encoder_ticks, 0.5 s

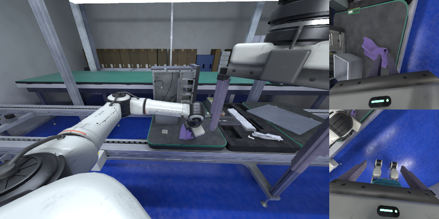R joints 137 -3 -99 70 -42 96 -108, 365 73 348, 0 0 -100, 0 -100 0, 128. L joints 86 50 -92 97 -125 79 23, 601 329 69, 46 27 -85, -37 -81 -46, 20. Torso joints 259. Camera 132 66 505, 60 64 -48, 73 -68 0
3612,2012,920,2844,1573,3146,819,128,3025,2612,996,3147,622,2949,2307,20,259

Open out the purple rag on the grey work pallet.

3613,2010,922,2835,1574,3153,816,128,3045,2610,1041,3112,704,2995,2473,16,255
